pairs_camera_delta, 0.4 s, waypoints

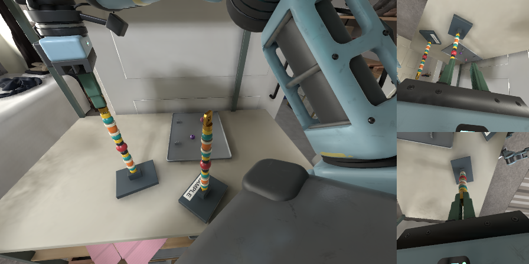R -219 -70 314, 0 76 65, 43 58 -69, 5. L -400 8 255, 54 30 79, -61 -51 61, 34. Base. Head -43 40. Camera 465, 0 -76 -65

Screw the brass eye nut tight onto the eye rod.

R: position x=+0 y=+1 z=+1 rotation rx=-0.6 ry=+1.8 rz=+1.4 grip=+28 | L: position x=+0 y=+0 z=+0 rotation rx=+0.3 ry=-0.4 rz=+0.6 | base forward=+0 left=+0 turn_left=+0.0 | head pan=+0.1 tilt=+0.0
